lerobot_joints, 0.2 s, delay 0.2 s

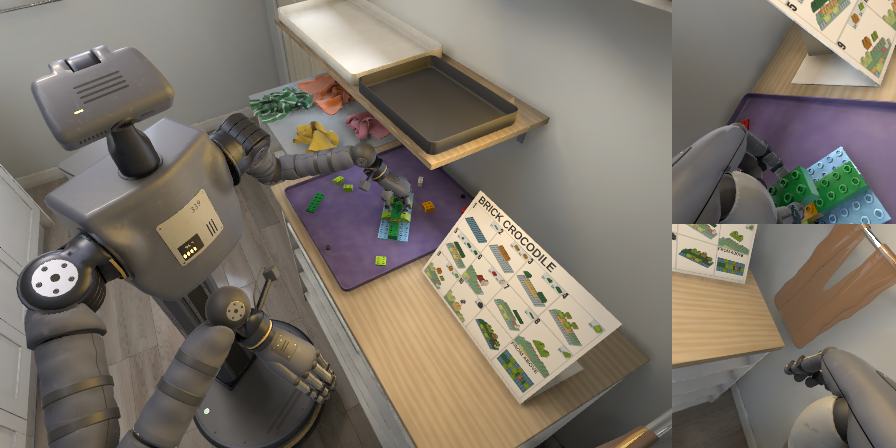R joints 64 36 -72 136 -141 101 -103, 420 -75 228, 0 0 -100, 99 15 0, 96, tips 15 -12 123, 21 106 124, 4 106 125, -13 107 122, -28 104 102. L joints -28 28 43 116 41 -70 0, 329 532 82, 0 0 -100, -94 -34 0, 13, tips 15 -27 124, 15 -67 125, 7 -45 63, -10 -42 56, -22 -42 51. Torso joints 777. Base. Camera 676 -266 976, -40 54 -74, 85 53 -7
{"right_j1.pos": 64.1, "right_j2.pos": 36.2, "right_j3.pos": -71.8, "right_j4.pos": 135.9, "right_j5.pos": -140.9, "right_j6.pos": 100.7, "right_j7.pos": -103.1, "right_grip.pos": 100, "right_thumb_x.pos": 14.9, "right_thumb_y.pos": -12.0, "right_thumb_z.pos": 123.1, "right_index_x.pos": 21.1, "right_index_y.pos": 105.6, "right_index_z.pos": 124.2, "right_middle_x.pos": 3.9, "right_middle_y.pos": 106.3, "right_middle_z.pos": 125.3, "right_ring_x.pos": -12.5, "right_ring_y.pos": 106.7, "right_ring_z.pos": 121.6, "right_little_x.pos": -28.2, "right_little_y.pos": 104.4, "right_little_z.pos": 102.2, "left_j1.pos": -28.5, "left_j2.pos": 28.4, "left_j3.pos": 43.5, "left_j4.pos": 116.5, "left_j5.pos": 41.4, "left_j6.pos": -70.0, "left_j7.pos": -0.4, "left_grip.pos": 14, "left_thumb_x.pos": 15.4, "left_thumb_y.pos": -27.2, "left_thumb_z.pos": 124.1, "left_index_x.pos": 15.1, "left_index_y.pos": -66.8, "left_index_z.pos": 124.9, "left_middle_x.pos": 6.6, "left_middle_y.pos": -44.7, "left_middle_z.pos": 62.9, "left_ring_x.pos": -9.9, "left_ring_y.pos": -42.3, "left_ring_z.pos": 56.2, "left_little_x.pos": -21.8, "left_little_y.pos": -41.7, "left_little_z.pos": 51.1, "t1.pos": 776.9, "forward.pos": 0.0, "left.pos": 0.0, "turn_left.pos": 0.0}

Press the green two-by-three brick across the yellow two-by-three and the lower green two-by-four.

{"right_j1.pos": 64.1, "right_j2.pos": 36.2, "right_j3.pos": -71.8, "right_j4.pos": 135.9, "right_j5.pos": -140.9, "right_j6.pos": 100.7, "right_j7.pos": -103.1, "right_grip.pos": 100, "right_thumb_x.pos": 14.9, "right_thumb_y.pos": -12.0, "right_thumb_z.pos": 123.1, "right_index_x.pos": 21.1, "right_index_y.pos": 105.6, "right_index_z.pos": 124.3, "right_middle_x.pos": 3.9, "right_middle_y.pos": 106.3, "right_middle_z.pos": 125.3, "right_ring_x.pos": -12.6, "right_ring_y.pos": 106.7, "right_ring_z.pos": 121.6, "right_little_x.pos": -28.2, "right_little_y.pos": 104.3, "right_little_z.pos": 102.2, "left_j1.pos": -29.1, "left_j2.pos": 27.6, "left_j3.pos": 42.6, "left_j4.pos": 113.5, "left_j5.pos": 42.5, "left_j6.pos": -66.5, "left_j7.pos": -3.7, "left_grip.pos": 0, "left_thumb_x.pos": 19.4, "left_thumb_y.pos": -65.4, "left_thumb_z.pos": 106.1, "left_index_x.pos": 21.3, "left_index_y.pos": -30.5, "left_index_z.pos": 107.3, "left_middle_x.pos": 6.6, "left_middle_y.pos": -44.7, "left_middle_z.pos": 62.8, "left_ring_x.pos": -10.4, "left_ring_y.pos": -41.7, "left_ring_z.pos": 56.7, "left_little_x.pos": -21.4, "left_little_y.pos": -41.8, "left_little_z.pos": 51.3, "t1.pos": 776.9, "forward.pos": 0.0, "left.pos": 0.1, "turn_left.pos": 0.0}
